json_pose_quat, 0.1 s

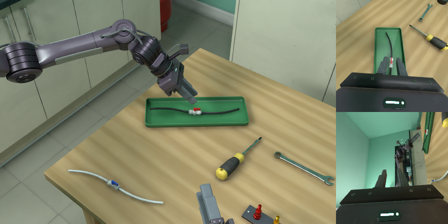R 664 -128 205, 1 97 24, -8 24 -97, 30. L 767 291 78, 60 -24 -76, -35 -94 2, 24. Camera 496 -546 885, 16 69 -71, 97 -24 -2
{"right": {"position": [0.664, -0.128, 0.205], "rotation": [0.786, -0.617, 0.030, 0.027], "gripper": 0.030}, "left": {"position": [0.767, 0.291, 0.078], "rotation": [0.071, 0.924, -0.165, 0.339], "gripper": 0.024}}

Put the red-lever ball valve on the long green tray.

{"right": {"rotation": [0.785, -0.618, 0.030, 0.026]}, "left": {"position": [0.756, 0.295, 0.108], "rotation": [0.073, 0.924, -0.165, 0.338]}}
